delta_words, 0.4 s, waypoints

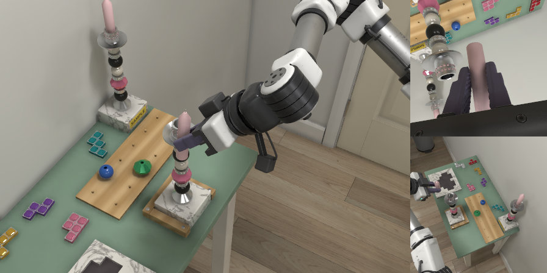R -26 675 587, -67 70 23, -47 -17 -86, 20. Camera 977, 1 75 66, 100 -1 0

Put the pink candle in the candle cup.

R right 12 up 28 away 9 tipaway 10 ccw 12 tipright 3 close 5
